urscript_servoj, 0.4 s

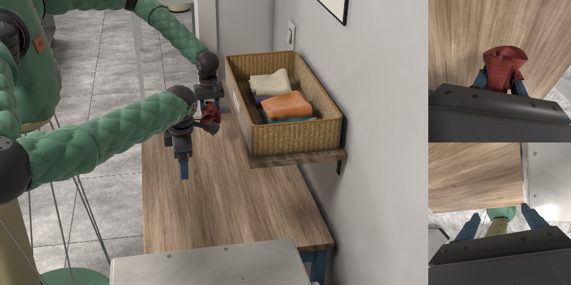R joints 82 80 -96 132 89 -69 50, 534 -353 1092, 0 25 -97, 0 -97 -25, 90. L joints 68 53 -95 110 70 -71 -27, 671 243 909, 1 -6 -100, -100 -5 0, 41. Torso joints 856. Base. Camera 495 -1550 1871, 9 85 -52, 99 -12 -3
servoj([1.4322, 1.4039, -1.6716, 2.3009, 1.5519, -1.2125, 0.8657]) # right
rq_move(47) # right
servoj([1.1946, 0.9285, -1.6611, 1.9243, 1.2303, -1.2323, -0.4666]) # left
rq_move(159) # left
set_torso([0.856])
set_base([0.000, 0.000, 0.0000])

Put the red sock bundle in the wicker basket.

servoj([1.4320, 1.4036, -1.6717, 2.2999, 1.5523, -1.2124, 0.8649]) # right
servoj([1.2595, 0.9744, -1.6236, 2.0064, 1.3052, -1.3103, -0.3291]) # left
rq_move(160) # left
set_base([0.000, 0.000, 0.0002])
